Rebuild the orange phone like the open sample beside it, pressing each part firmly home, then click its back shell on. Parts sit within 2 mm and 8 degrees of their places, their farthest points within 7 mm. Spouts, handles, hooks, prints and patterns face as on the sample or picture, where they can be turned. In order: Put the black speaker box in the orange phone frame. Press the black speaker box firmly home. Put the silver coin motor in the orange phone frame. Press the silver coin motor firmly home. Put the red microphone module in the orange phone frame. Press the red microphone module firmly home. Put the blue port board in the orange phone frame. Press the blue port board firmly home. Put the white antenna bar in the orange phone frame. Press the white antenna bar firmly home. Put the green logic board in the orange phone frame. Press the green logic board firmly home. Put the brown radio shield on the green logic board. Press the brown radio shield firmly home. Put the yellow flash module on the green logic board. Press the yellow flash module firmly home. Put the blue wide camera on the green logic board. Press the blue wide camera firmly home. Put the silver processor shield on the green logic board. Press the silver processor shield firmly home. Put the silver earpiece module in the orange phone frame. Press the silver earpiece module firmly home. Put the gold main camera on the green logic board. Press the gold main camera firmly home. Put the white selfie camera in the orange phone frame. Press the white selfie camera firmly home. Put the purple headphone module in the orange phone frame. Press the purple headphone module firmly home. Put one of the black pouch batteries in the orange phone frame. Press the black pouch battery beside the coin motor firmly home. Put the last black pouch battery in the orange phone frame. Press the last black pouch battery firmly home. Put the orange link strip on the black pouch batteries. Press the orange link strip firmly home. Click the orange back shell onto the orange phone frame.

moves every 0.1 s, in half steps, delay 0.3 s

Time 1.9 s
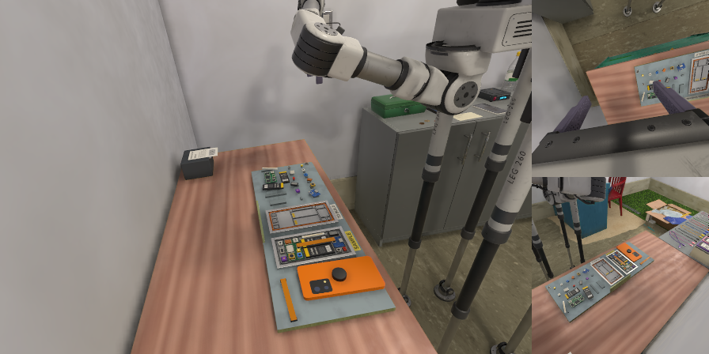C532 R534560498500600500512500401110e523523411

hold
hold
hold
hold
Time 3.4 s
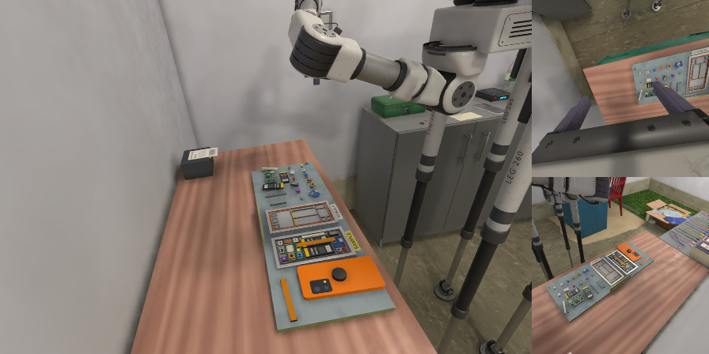C532 R532559494500600500512500401110e522523406

R484500430
R484502430500496498500e534492428
R486508429e542486427
R486524429
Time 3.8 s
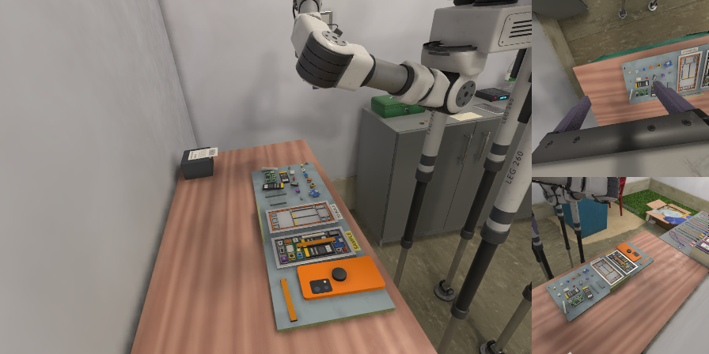C532 R529559481500600500514500401110e524526394

R486544429498498500500e531528433
R484568432e542518427
R487586435500498500500e545522431
R488594443500498500500
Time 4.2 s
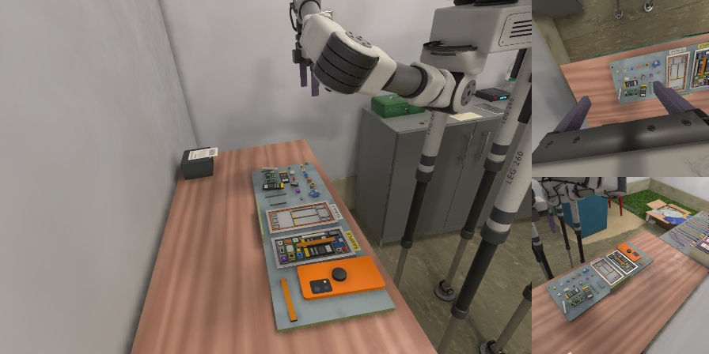C532 R526561467500600500515500401110e531527379

R491594453500498500500
R493584469
R495568480
R499542490
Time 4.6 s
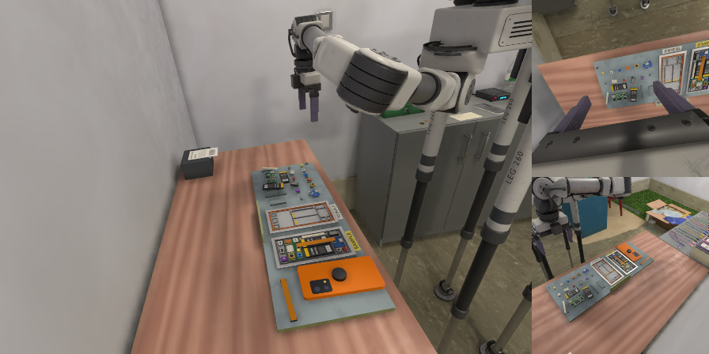C532 R523577453501600500517500401110e539533365

R499522496
hold
R500502500
hold
